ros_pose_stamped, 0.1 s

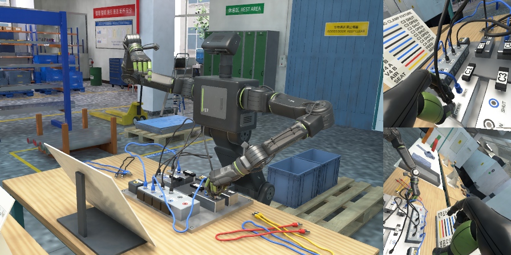R 420 -95 464, 8 24 -97, 33 91 26, 48, tips 15 3 124, 15 90 125, 6 43 74, -10 40 66, -21 39 60. L 396 299 83, -12 -30 -94, -75 65 -11, 5, tips 16 -36 123, 24 -55 125, 6 -57 125, -10 -43 56, -22 -42 51. Base. Camera 1316 1103 612, -68 -70 -23, -72 69 3
right_pose: {position: {x: 0.4204, y: -0.0949, z: 0.4640}, orientation: {x: 0.170, y: 0.977, z: 0.128, w: 0.020}}
right_gripper: {position: 0.0483}
right_thumb: {thumb_x: 0.0150, thumb_y: 0.0034, thumb_z: 0.1241}
right_index: {index_x: 0.0148, index_y: 0.0900, index_z: 0.1249}
right_middle: {middle_x: 0.0063, middle_y: 0.0434, middle_z: 0.0741}
right_ring: {ring_x: -0.0102, ring_y: 0.0403, ring_z: 0.0659}
right_little: {little_x: -0.0213, little_y: 0.0390, little_z: 0.0599}
left_pose: {position: {x: 0.3962, y: 0.2990, z: 0.0834}, orientation: {x: 0.403, y: -0.900, z: 0.116, w: 0.119}}
left_gripper: {position: 0.0053}
left_thumb: {thumb_x: 0.0160, thumb_y: -0.0359, thumb_z: 0.1232}
left_index: {index_x: 0.0236, index_y: -0.0552, index_z: 0.1248}
left_middle: {middle_x: 0.0057, middle_y: -0.0573, middle_z: 0.1248}
left_ring: {ring_x: -0.0100, ring_y: -0.0431, ring_z: 0.0556}
left_little: {little_x: -0.0219, little_y: -0.0422, little_z: 0.0505}
base: {forward: 0.0000, left: 0.0000, turn_left: 0.000}

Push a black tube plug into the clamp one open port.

right_pose: {position: {x: 0.4205, y: -0.0949, z: 0.4641}, orientation: {x: 0.170, y: 0.977, z: 0.128, w: 0.020}}
right_gripper: {position: 0.0485}
right_thumb: {thumb_x: 0.0153, thumb_y: 0.0035, thumb_z: 0.1239}
right_index: {index_x: 0.0147, index_y: 0.0894, index_z: 0.1249}
right_middle: {middle_x: 0.0063, middle_y: 0.0433, middle_z: 0.0744}
right_ring: {ring_x: -0.0102, ring_y: 0.0405, ring_z: 0.0655}
right_little: {little_x: -0.0210, little_y: 0.0389, little_z: 0.0599}
left_pose: {position: {x: 0.3948, y: 0.2993, z: 0.0784}, orientation: {x: 0.402, y: -0.900, z: 0.114, w: 0.121}}
left_gripper: {position: 0.0000}
left_thumb: {thumb_x: 0.0160, thumb_y: -0.0579, thumb_z: 0.1142}
left_index: {index_x: 0.0216, index_y: -0.0432, index_z: 0.1198}
left_middle: {middle_x: 0.0057, middle_y: -0.0443, middle_z: 0.1178}
left_ring: {ring_x: -0.0101, ring_y: -0.0433, ring_z: 0.0555}
left_little: {little_x: -0.0214, little_y: -0.0417, little_z: 0.0509}
base: {forward: 0.0000, left: -0.0002, turn_left: 0.000}
